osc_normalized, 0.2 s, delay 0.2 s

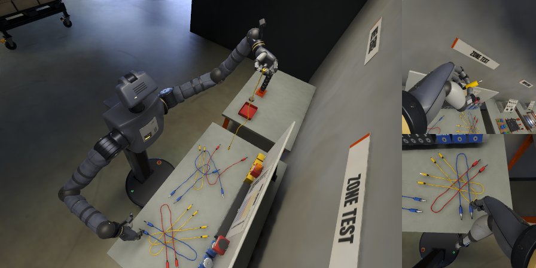R 346 -385 137, -28 58 -77, 85 -23 -48, 96, tips 15 -12 123, 21 106 124, 4 106 125, -13 107 122, -28 104 102. L 521 324 832, 17 -94 -29, -98 -18 0, 2, tips 19 -34 106, 19 -57 108, 6 -45 63, -10 -43 56, -22 -42 51. Base. Camera 638 -401 1311, -25 52 -82, 82 57 11

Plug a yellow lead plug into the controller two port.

[0.000, 0.000, 0.000, 0.000, 0.000, 0.000, -1.00, 0.000, 0.000, 0.000, 0.000, 0.000, 0.000, 0.000, 0.000, 0.000, 0.000, 0.000, 0.000, 0.000, 0.000, 0.000, 0.034, 0.149, -0.125, 0.028, 0.009, 0.099, 1.00, 0.000, 0.000, 0.000, 0.000, 0.000, 0.000, 0.000, 0.000, 0.000, 0.000, 0.000, 0.000, 0.000, 0.000, 0.000, 0.000, 0.000, 0.000]
